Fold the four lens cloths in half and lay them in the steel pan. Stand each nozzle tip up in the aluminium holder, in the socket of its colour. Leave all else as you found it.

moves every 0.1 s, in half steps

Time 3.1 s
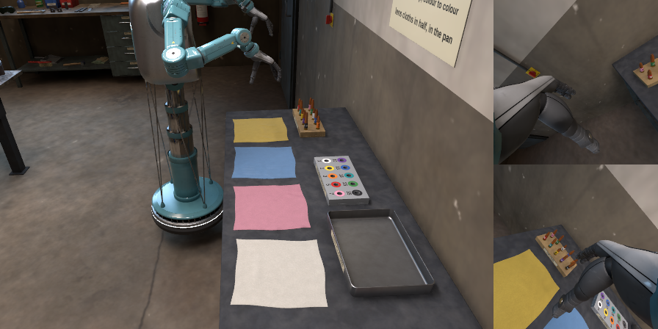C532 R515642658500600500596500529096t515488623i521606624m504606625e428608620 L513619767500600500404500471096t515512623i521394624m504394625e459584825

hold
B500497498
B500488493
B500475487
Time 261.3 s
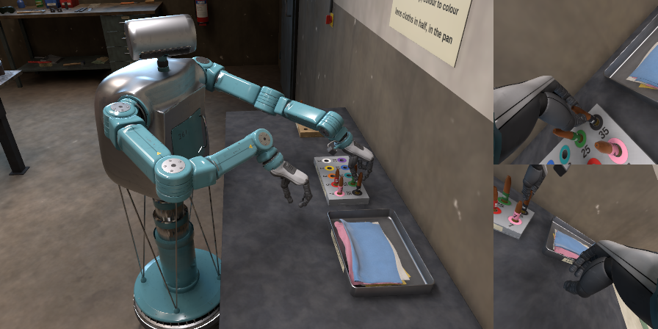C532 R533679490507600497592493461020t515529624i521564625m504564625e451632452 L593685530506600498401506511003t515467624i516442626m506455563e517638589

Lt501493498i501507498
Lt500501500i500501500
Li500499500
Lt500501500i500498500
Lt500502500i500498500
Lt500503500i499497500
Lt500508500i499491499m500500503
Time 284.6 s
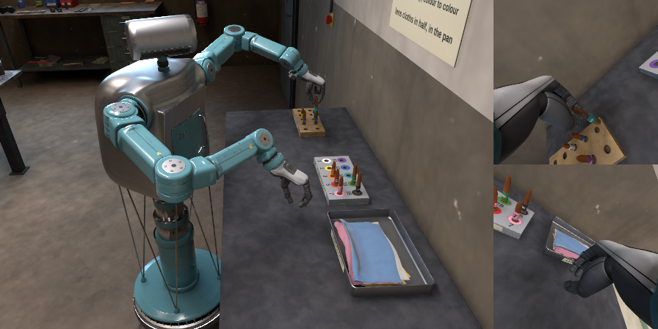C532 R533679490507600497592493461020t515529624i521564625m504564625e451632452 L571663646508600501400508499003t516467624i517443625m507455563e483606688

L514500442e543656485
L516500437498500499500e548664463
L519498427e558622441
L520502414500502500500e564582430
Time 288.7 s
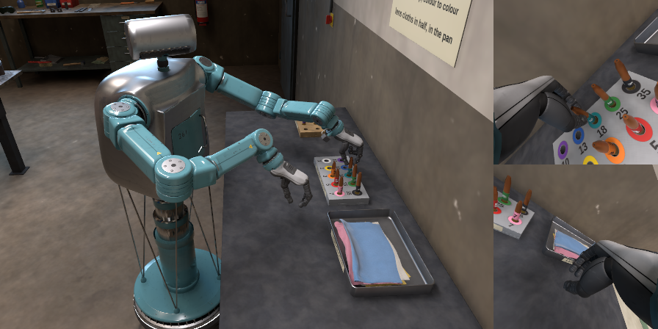C532 R533679490507600497592493461020t515529624i521564625m504564625e451632452 L591687559507600500400507504007t516469624i515439626m507455563e518654616

Lt500507500i500492500m500499504
Lt500505500m500500505
Lm500502508
hold
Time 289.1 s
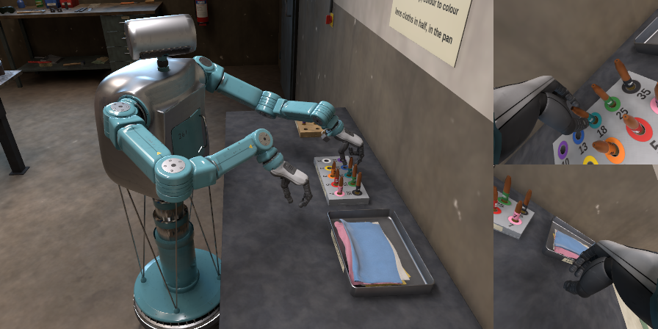C532 R533679490507600497592493461020t515529624i521564625m504564625e451632452 L591687559507600500400507504016t516475624i515432626m507456570e518654616

Lm499500502
Lm499500502
Lm500500502
Lm500500502
Lt499500500m500500502
Lm500500501
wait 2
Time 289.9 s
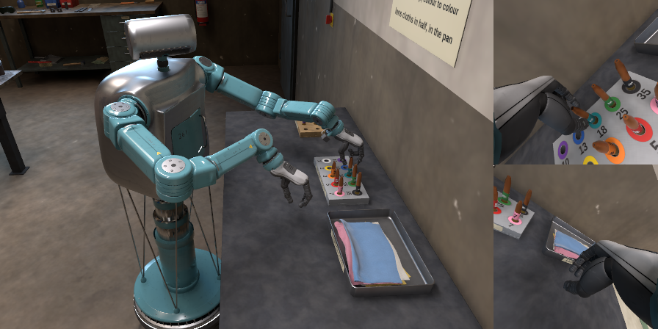C532 R533679490507600497592493461020t515529624i521564625m504564625e451632452 L591687559507600500400507504016t515475624i516432626m506457574e518654616

L500484500
L500466500
L502458501
L500460504
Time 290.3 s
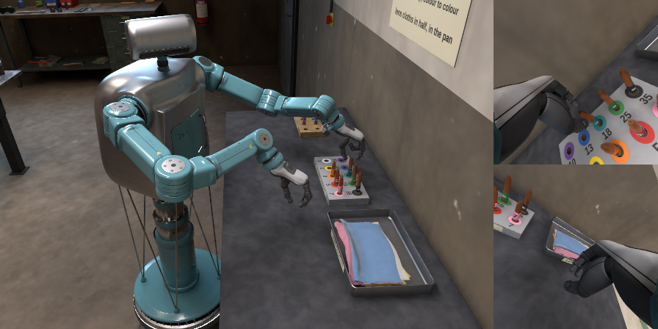C532 R533679490507600497592493461020t515529624i521564625m504564625e451632452 L591681559507600500400507504016t515475624i516432626m506457574e519651616

L496466522
L492474545
L486486568
L480494586
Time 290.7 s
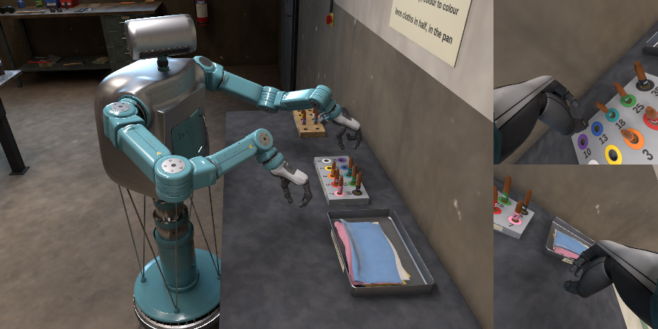C532 R533679490507600497592493461020t515529624i521564625m504564625e451632452 L589676570507600500400507504016t515475624i516432626m506457574e519652624

L475500596502498501500
L472502602
L471504604499498502500e469502598
L472504602
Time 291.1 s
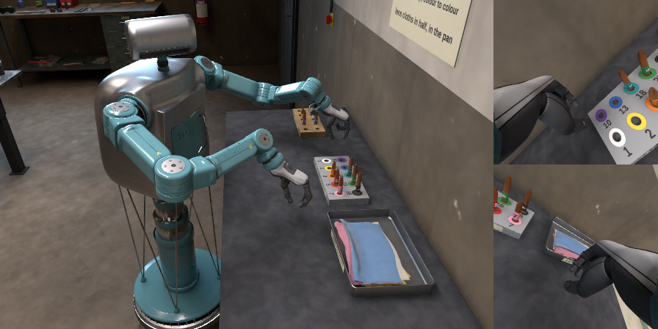C532 R533679490507600498592493461020t515529624i521564625m504564625e451632452 L584676592507600500400507503016t515475624i516432626m506457574e514654644

L472502602500498500500
L472502602500496500500
L472504602
L471504604500498500500
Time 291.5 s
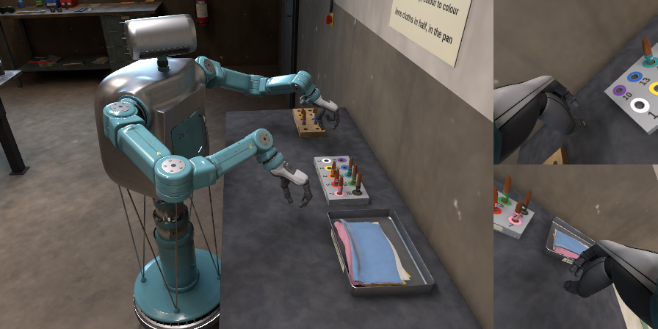C532 R533679490507600498592493461020t515529624i521564625m504564625e451632452 L578677614508600500400508501016t515475624i516432626m506457574e504651664

L471504604500498500500
L472504602500498500500
L474502594500498500500e443410575
L476500584500498500500e451378563
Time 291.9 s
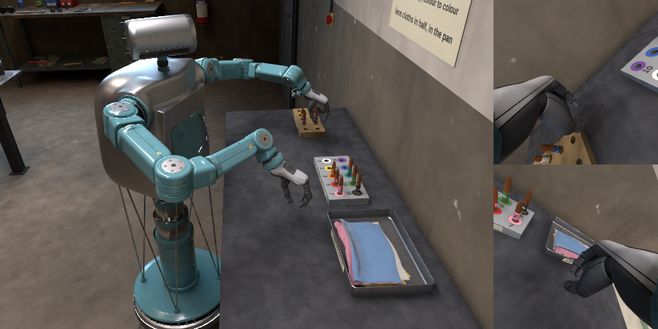C532 R533679490507600497592493461020t515529624i521564625m504564625e451632452 L572677635508600500400508500016t515475624i516432626m506457574e491637683

L478500576e465336541
L479502572
L480500577500498500500
L477500586
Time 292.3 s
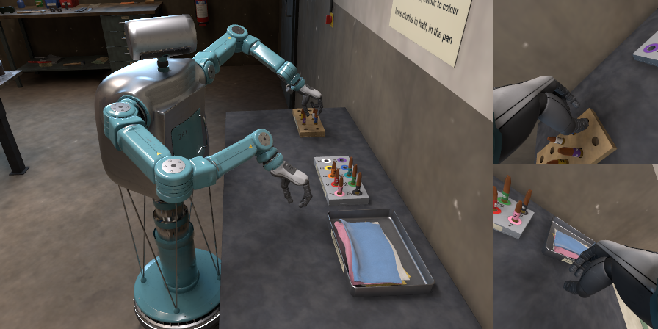C532 R533679489507600497592493461020t515529624i521564625m504564625e451632452 L568678651508600501400508499016t515475624i516432626m506457574e484604687

L474500598500498500500
L472502602500498500500
L474504598500498500500
L482510586500498500500
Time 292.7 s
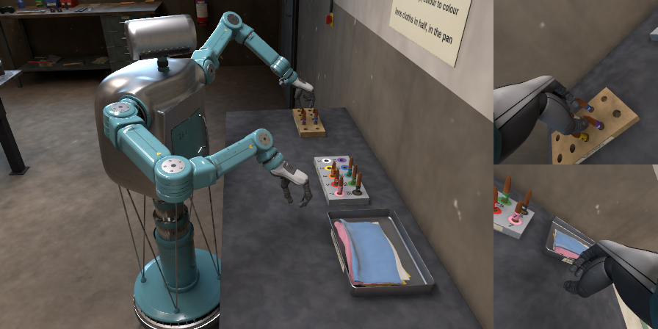C532 R533679490507600497592493461020t515529624i521564625m504564625e451632452 L562679672508600500400509497016t515475624i516432626m506457574e478591686

L492516574
L498524556
L497532539
L499534522
